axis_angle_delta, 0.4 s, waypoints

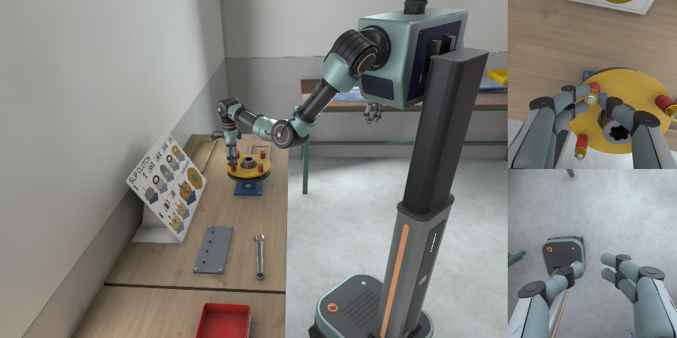R 362 -322 1040, 0 0 -100, 0 -100 0, 22, tips 0 -20 145, 12 19 146, -12 19 147. L 529 375 998, -6 4 -100, 81 -58 -7, 8, tips 0 14 145, 12 -11 147, -12 -11 146. Base. Camera -561 1053 1699, 70 -51 -50, -60 -80 -4

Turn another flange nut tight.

right position: 0.0 0.0 0.0; rotation: -0.81 -0.59 0.06 0.1; gripper: 2.2; thumb: 0.0 0.0 0.0; index: 0.0 -0.1 -0.1; middle: 0.0 0.0 0.0
left position: -0.1 -0.1 -0.1; rotation: -0.02 0.01 -1.00 31.3; gripper: 0.0; thumb: 0.0 -1.2 -0.5; index: 0.0 0.9 -0.4; middle: 0.0 0.7 -0.3
